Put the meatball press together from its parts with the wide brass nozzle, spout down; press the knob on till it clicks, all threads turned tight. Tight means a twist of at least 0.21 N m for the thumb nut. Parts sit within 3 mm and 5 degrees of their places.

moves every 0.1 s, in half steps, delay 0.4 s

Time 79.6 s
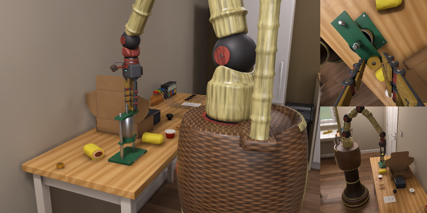C515 R470584572501600499424501565037e515436520

R503496497501380502500
R502496496501380502500
R502498496500380500500
R502496499500378500500
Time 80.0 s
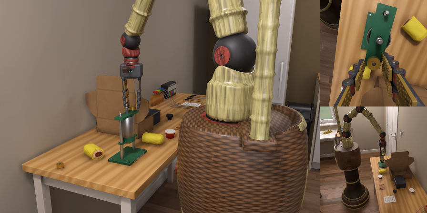C515 R470585572501600498400501492037e515436521

R502498499500378500500
R503496497501380502500
R502496496501380502500
R503496497500380500500
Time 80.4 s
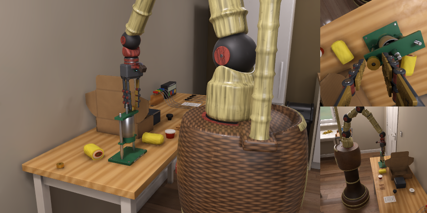C515 R470585572501600499454499411037e515436521

R502496499500380500500
R502496499500380500500
R500496497501380502486
R502498496501380502500
